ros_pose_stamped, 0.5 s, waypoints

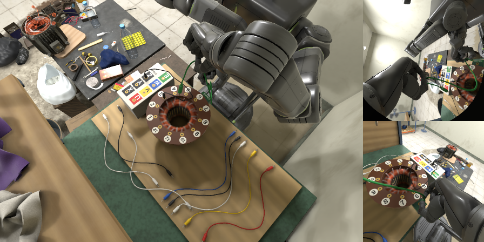R 362 73 221, 28 24 -93, 41 -90 -11, 2, tips 18 34 107, 19 56 109, 7 45 63, -10 43 56, -22 41 51. L 471 88 468, 26 -42 -87, 70 70 -13, 0, tips 18 -40 106, 19 -51 107, 7 -45 63, -10 -43 56, -22 -42 51. Base. Camera 687 294 832, -23 -29 -93, -74 67 -2
right_pose: {position: {x: 0.3618, y: 0.0726, z: 0.2206}, orientation: {x: -0.962, y: -0.199, z: -0.165, w: 0.090}}
right_gripper: {position: 0.0016}
right_thumb: {thumb_x: 0.0181, thumb_y: 0.0337, thumb_z: 0.1074}
right_index: {index_x: 0.0185, index_y: 0.0557, index_z: 0.1085}
right_middle: {middle_x: 0.0066, middle_y: 0.0450, middle_z: 0.0630}
right_ring: {ring_x: -0.0100, ring_y: 0.0432, ring_z: 0.0557}
right_little: {little_x: -0.0218, little_y: 0.0415, little_z: 0.0509}
left_pose: {position: {x: 0.4707, y: 0.0885, z: 0.4684}, orientation: {x: 0.354, y: 0.899, z: -0.152, w: 0.207}}
left_gripper: {position: 0.0000}
left_thumb: {thumb_x: 0.0183, thumb_y: -0.0403, thumb_z: 0.1063}
left_index: {index_x: 0.0193, index_y: -0.0509, index_z: 0.1073}
left_middle: {middle_x: 0.0068, middle_y: -0.0447, middle_z: 0.0625}
left_ring: {ring_x: -0.0100, ring_y: -0.0430, ring_z: 0.0559}
left_little: {little_x: -0.0218, little_y: -0.0417, little_z: 0.0511}
base: {forward: 0.0000, left: 0.0000, turn_left: 0.000}

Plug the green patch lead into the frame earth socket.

right_pose: {position: {x: 0.3652, y: 0.0555, z: 0.1976}, orientation: {x: -0.986, y: -0.020, z: -0.165, w: 0.032}}
right_gripper: {position: 0.0004}
right_thumb: {thumb_x: 0.0202, thumb_y: 0.0519, thumb_z: 0.0956}
right_index: {index_x: 0.0227, index_y: 0.0388, index_z: 0.0965}
right_middle: {middle_x: 0.0066, middle_y: 0.0443, middle_z: 0.0626}
right_ring: {ring_x: -0.0101, ring_y: 0.0434, ring_z: 0.0554}
right_little: {little_x: -0.0210, little_y: 0.0406, little_z: 0.0515}
left_pose: {position: {x: 0.4868, y: 0.0319, z: 0.4334}, orientation: {x: 0.395, y: 0.881, z: -0.146, w: 0.216}}
left_thumb: {thumb_x: 0.0197, thumb_y: -0.0572, thumb_z: 0.0944}
left_index: {index_x: 0.0230, index_y: -0.0350, index_z: 0.0955}
left_ring: {ring_x: -0.0101, ring_y: -0.0433, ring_z: 0.0557}
left_little: {little_x: -0.0212, little_y: -0.0410, little_z: 0.0513}
base: {forward: 0.0000, left: 0.0001, turn_left: 0.000}
